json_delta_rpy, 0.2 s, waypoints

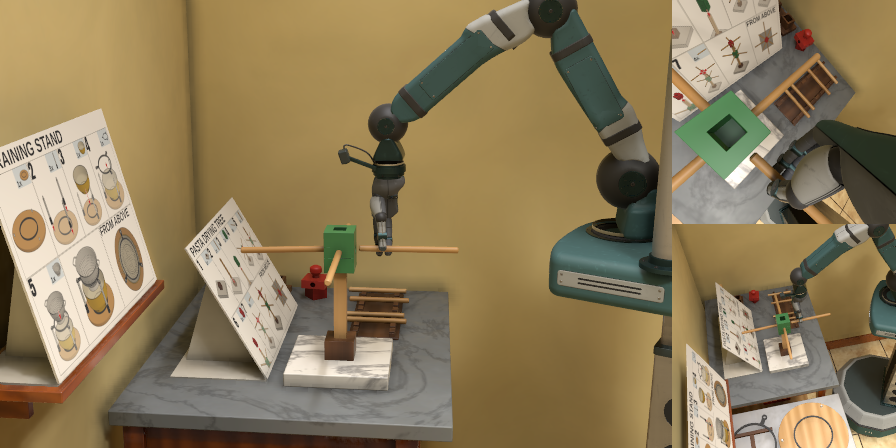R 461 210 254, -32 51 -80, 37 -70 -60, 7, tips 15 36 124, 21 57 126, 4 58 126. Base. Camera -389 1697 754, 52 -81 -26, -84 -54 0

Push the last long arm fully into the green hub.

{"arm": {"position": {"x": 1.6, "y": 0.7, "z": -1.1}, "rotation": {"roll": 0.0, "pitch": 0.0, "yaw": -1.0}, "grip": 0.00, "thumb": {"thumb_x": 2.5, "thumb_y": 12.4, "thumb_z": -3.6}, "index": {"index_x": -0.6, "index_y": -8.2, "index_z": -2.8}, "middle": {"middle_x": -0.5, "middle_y": -4.8, "middle_z": -1.8}}}
